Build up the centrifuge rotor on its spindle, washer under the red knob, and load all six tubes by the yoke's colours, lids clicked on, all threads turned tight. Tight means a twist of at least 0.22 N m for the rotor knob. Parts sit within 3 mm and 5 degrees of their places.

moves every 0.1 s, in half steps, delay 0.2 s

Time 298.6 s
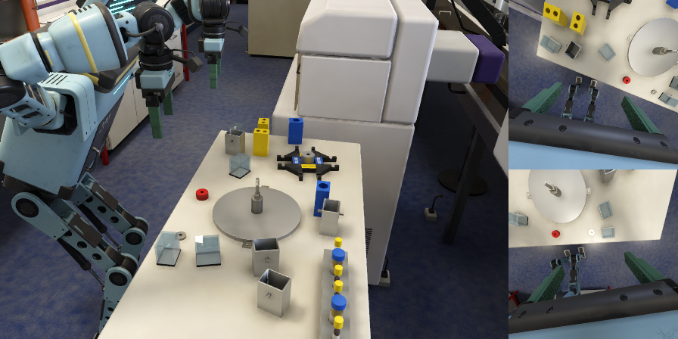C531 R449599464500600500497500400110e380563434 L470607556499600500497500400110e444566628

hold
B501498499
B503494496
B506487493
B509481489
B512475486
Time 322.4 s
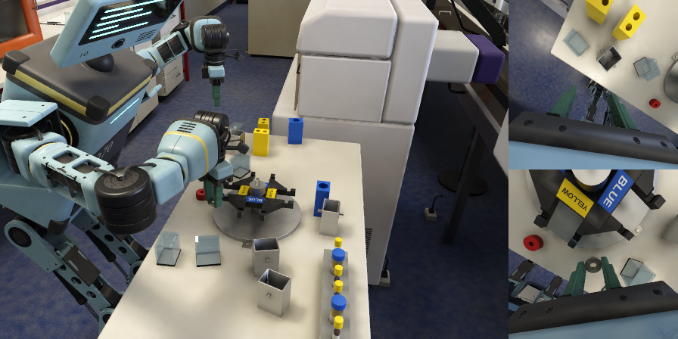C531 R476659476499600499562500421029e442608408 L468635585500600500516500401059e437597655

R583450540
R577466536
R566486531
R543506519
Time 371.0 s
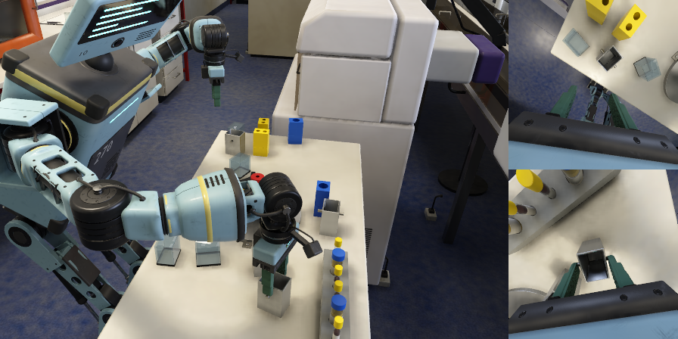C531 R509664408500600500449500414045e433611397 L468635585500600500516500401059e437597655

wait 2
R500478500
R500454500
R500424504
R496406514500498500500e503456505
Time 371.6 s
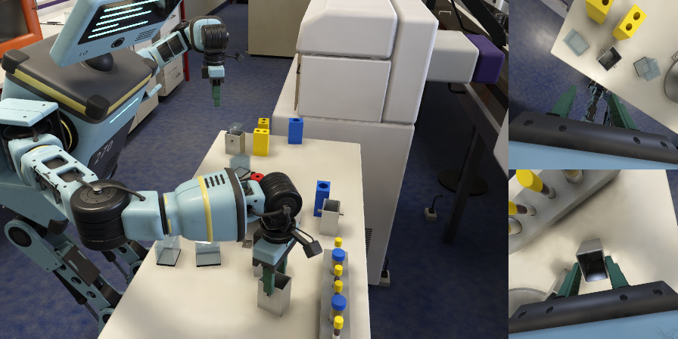C531 R509663408500600500449500414043e433610397 L468635585499600500516500401059e437597655

R488404539500496500500e501450506
R478420566500492500500
R472442588500490500500
R467470598499490503500
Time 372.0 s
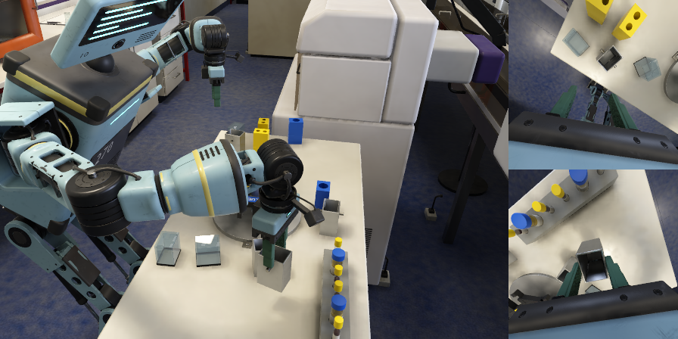C531 R508645412500600500450500413043e434602398 L468635585499600500516500401059e437598655

R466480605500490500500
R464488609500488500500e514490515
R464492609501488502500e517488520
R464492609503488501500e522490526
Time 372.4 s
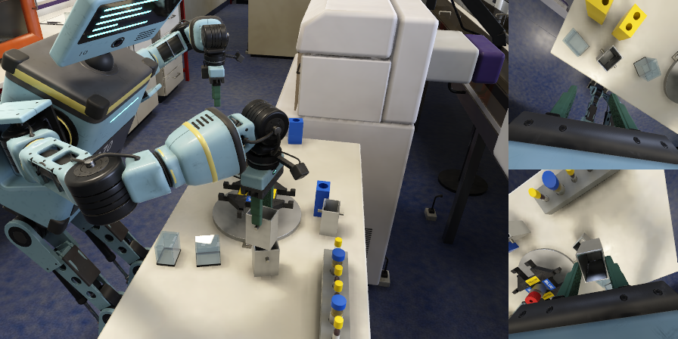C531 R502636432500600499457499410043e435598400 L468635585499600500516500401059e437597655

R465492606503490501500e525490532
R465494606500490500500
R465492606500488500500
R465492606501488502500
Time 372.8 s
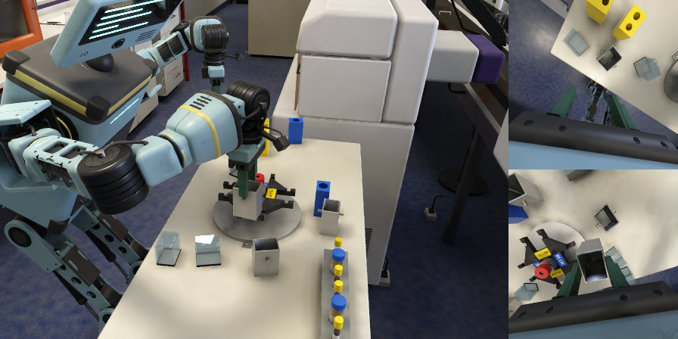C531 R494634455500600500465500406043e439596405 L468635585500600500516500401059e437597655

R466492605501490502500
R465498603500490500500e530484559
R470518592502490499500
R475538572502492499500
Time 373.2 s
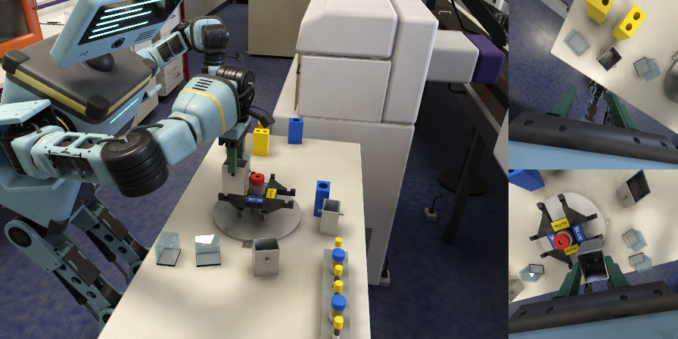C531 R487633478499600500473499404043e446594416 L468635585499600500516500401059e437597655

R486546540
R496534514500498500500
R499518503
hold
